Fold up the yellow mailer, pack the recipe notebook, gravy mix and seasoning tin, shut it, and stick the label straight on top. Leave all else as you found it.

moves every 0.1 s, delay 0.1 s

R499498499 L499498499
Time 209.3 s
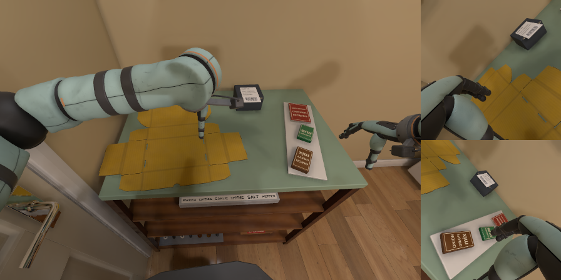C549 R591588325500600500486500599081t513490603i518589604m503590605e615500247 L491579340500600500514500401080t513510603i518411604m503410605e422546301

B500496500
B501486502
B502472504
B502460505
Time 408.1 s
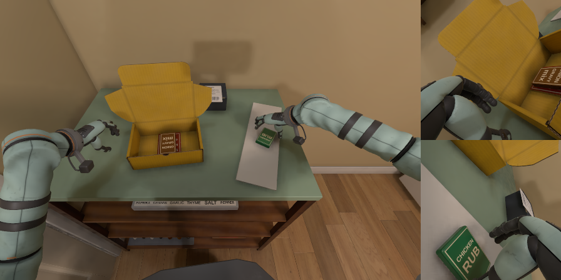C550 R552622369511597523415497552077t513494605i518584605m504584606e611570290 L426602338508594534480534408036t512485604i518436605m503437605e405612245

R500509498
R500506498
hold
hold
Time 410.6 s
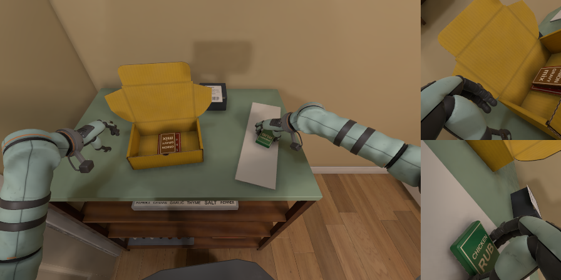C550 R553627369511596524415497553050t513507604i518570605m504570605e611573289 L426602338508594534480534408036t512485604i518436605m503437605e405612245

R499480499
R500476499
R500477499
R499482499
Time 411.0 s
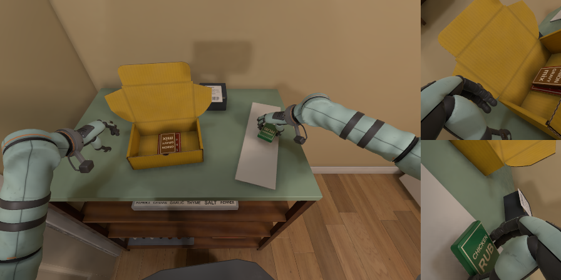C550 R553618369511596524415496553050t513507604i518570605m504570605e612569290 L426601338508594534480534408036t512485604i518436605m503437605e405612245

R500488499
R500493499
hold
hold
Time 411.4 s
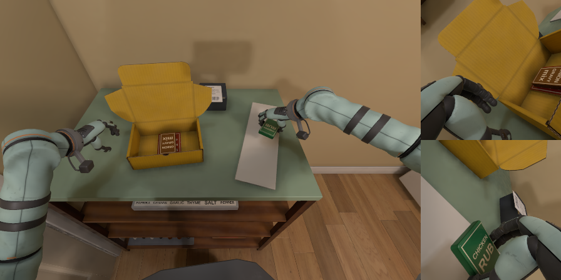C550 R553615369511596524415496553050t513507604i518570605m504570605e613567290 L426602338508594534480534408036t512485604i518436605m503437605e405612245

hold
R499494499
R498489498
R495482498500499500500
R488477497500498500500
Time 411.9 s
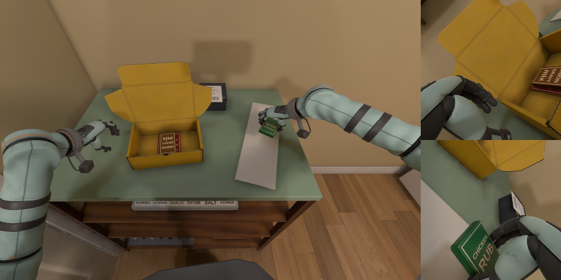C550 R552613369511596524415496553050t513507604i518570605m504570605e613566290 L426602338508594534480534408036t512485604i518436605m503437605e405612245

R476478495500495500500
R463483493500491500500
R452489492500489500500
R445494491500488500500
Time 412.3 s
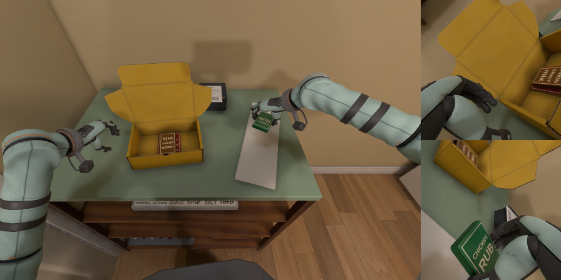C550 R542604367509596525411496546050t513507604i518570605m504570605e610563294 L426601338508594534480534408036t512485604i518436605m503437605e405612246

R443496491500487500500
R443497491500487500500
R444498492500488501500
R446499493500488501500
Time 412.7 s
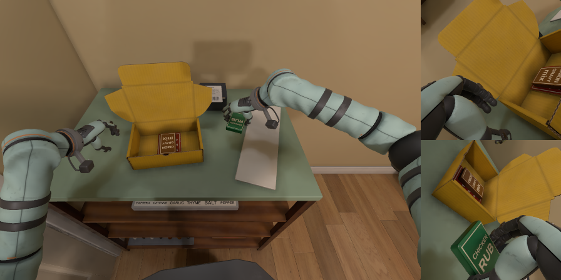C550 R518603363505596526404497528050t513507604i518570605m504570605e597566304 L426602338508594534480534408036t512485604i518436605m503437605e406612245

R446499493500488500500
R446499493500488500500
R447500493501488501500
R447500493501488501500
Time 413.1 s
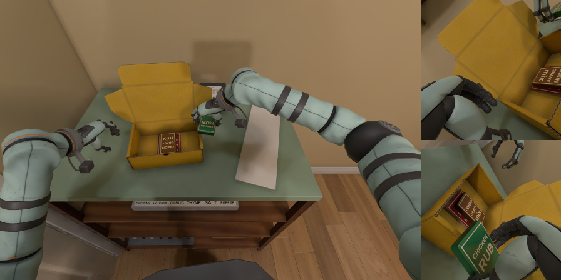C550 R493604361500597526401497510050t513507604i518570605m504570605e579568312 L426602338508594534480534408036t512485604i518436605m503437605e406612245

R448500493500488500500
R450501493500489500500
R459506495501491501500
R470513496501493501500
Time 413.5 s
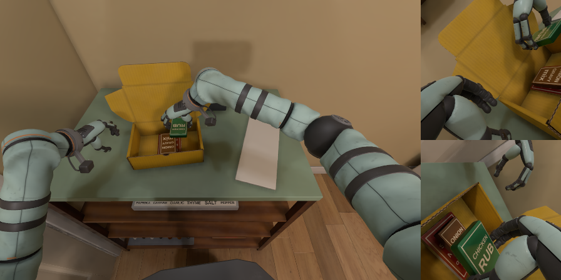C550 R470605358495597525400497492050t513507604i518570605m504570605e558568315 L426602338508594534480534408036t512485604i518436605m503437605e406612245

R483520497501496501500
R494525498
R500524499
R502521499500500500500
